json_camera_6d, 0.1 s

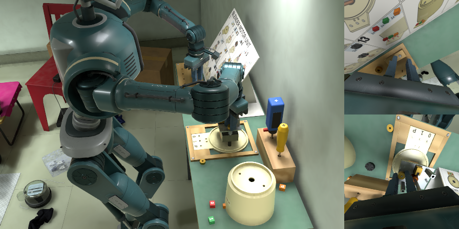R 196 34 1248, 7 77 63, -53 -51 68, 19. L 108 -152 1573, 7 77 64, -66 51 -55, 25. Base. Camera 1734, -7 -77 -63
{"right": {"position": [0.196, 0.034, 1.248], "rotation": [-0.845, 0.383, -0.374, -0.530, -0.509, 0.678], "gripper": 0.019}, "left": {"position": [0.108, -0.152, 1.573], "rotation": [0.749, 0.379, -0.543, -0.659, 0.515, -0.549], "gripper": 0.025}, "base": [0.000, 0.000, 0.000]}

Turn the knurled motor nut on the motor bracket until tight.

{"right": {"position": [0.197, 0.035, 1.247], "rotation": [-0.994, 0.109, -0.021, -0.085, -0.627, 0.774], "gripper": 0.010}, "left": {"position": [0.108, -0.152, 1.573], "rotation": [0.749, 0.379, -0.543, -0.659, 0.514, -0.549], "gripper": 0.025}, "base": [0.000, 0.000, 0.000]}
